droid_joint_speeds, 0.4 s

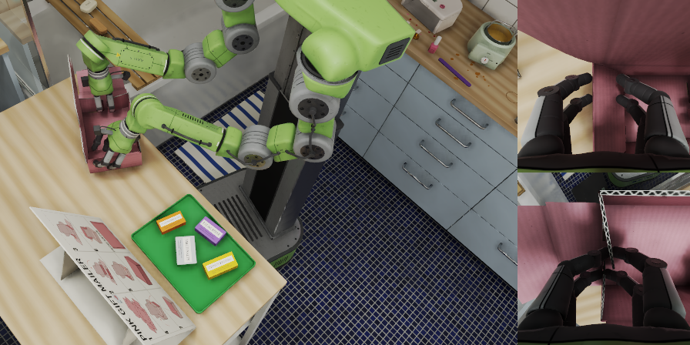R joints 20 -14 42 83 124 143 25, 428 -328 874, 0 0 -100, 21 98 0, 0, tips 18 4 141, 18 17 143, -18 6 140, -18 -7 141. L joints -41 -13 52 65 144 85 -87, 512 -123 910, 52 -22 -82, -27 -96 8, 34, tips 18 25 147, 18 -25 146, -18 -25 146, -18 28 147. Torso joints 761. Base. Camera 674 696 2157, -38 -38 -84, -85 50 15

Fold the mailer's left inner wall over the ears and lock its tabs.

[0.00, 0.00, 0.00, 0.00, 0.00, 0.00, 0.00, 1.00, 0.000, 0.000, 0.000, 0.000, 0.000, 0.000, 0.000, 0.000, 0.000, 0.000, 0.000, 0.000, -0.07, -0.03, -0.11, 0.02, -0.11, -0.22, 0.22, 0.74, 0.000, 0.000, 0.000, 0.000, 0.000, 0.000, 0.000, 0.000, 0.000, 0.000, -0.003, 0.001, 0.000, 0.000, 0.000, 0.000]
